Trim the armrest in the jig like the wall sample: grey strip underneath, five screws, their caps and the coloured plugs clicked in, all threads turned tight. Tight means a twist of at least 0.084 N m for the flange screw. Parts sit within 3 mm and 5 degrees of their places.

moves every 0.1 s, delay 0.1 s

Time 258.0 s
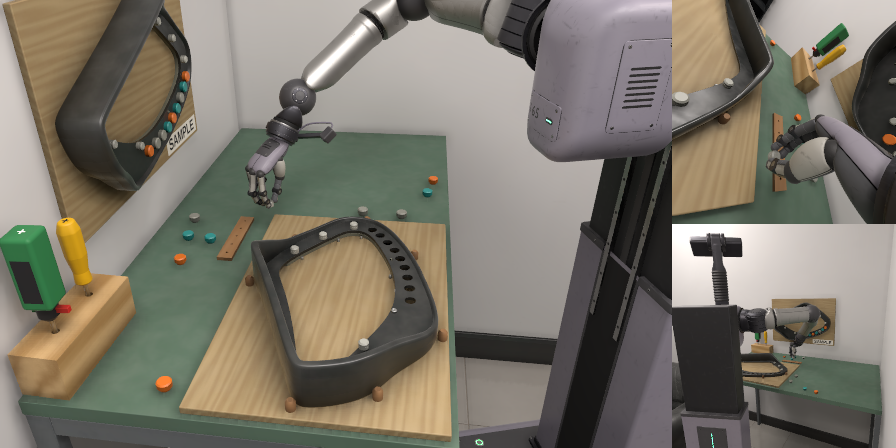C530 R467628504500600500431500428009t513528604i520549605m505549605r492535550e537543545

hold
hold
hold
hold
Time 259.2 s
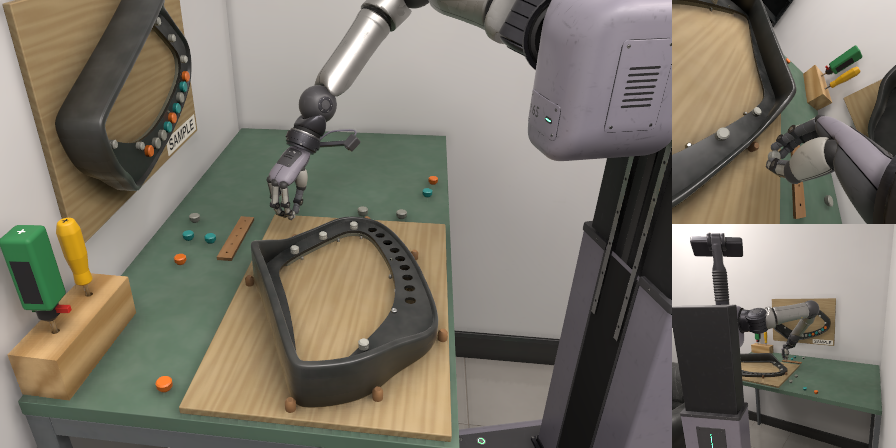C530 R479629490500600500438500422009t513528604i520549605m505549605r492535550e536537544

R538500446500490500500
R538500448500490499500
R538500448500490500500
R538500448500490500500
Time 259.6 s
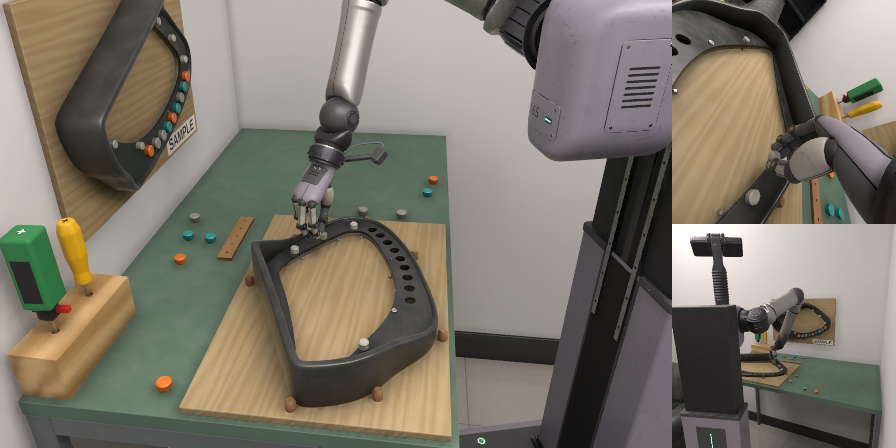C530 R492629471500600500447500415009t513528604i520549605m505549605r492535550e523520522

R538501448500490500500
R537501447500490500500
R537501446500490500500
R537501446500490500500
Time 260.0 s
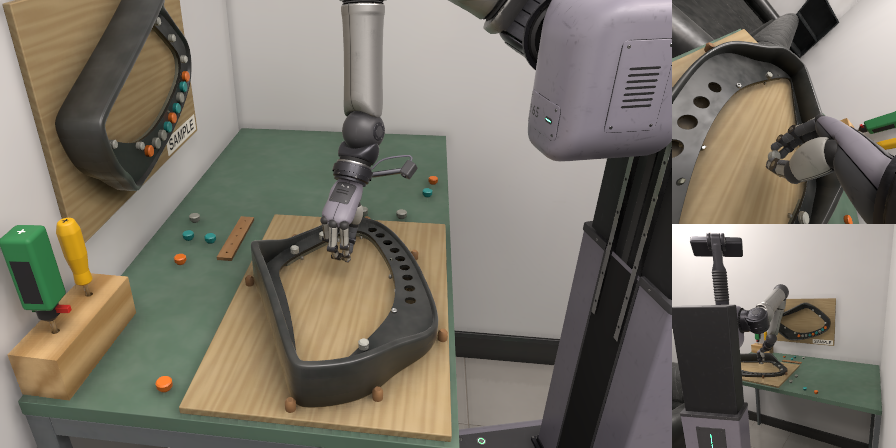C530 R504630454500600500457500409009t513528604i520549605m505549605r492535550e518515499

R538501447500490500500
R535503451500490500500
R531505457500490500500
R523510468
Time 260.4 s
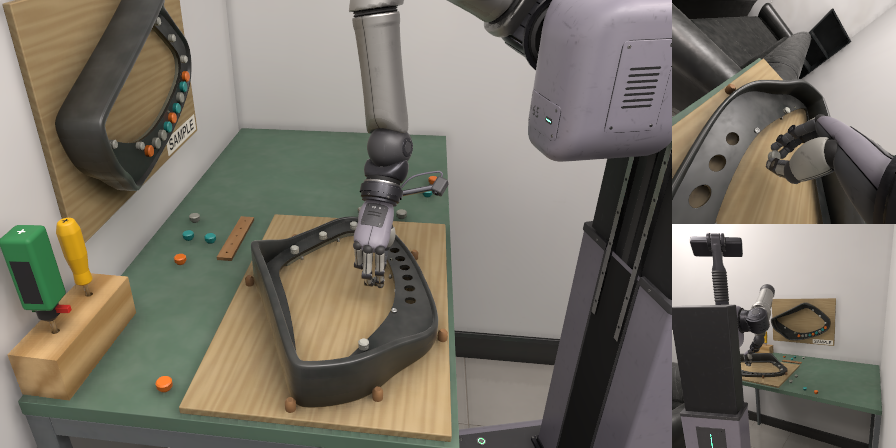C530 R516630437500600501468500405009t513528604i520549605m505549605r492535550e518514479

R515512478
R508510489
hold
R501501498
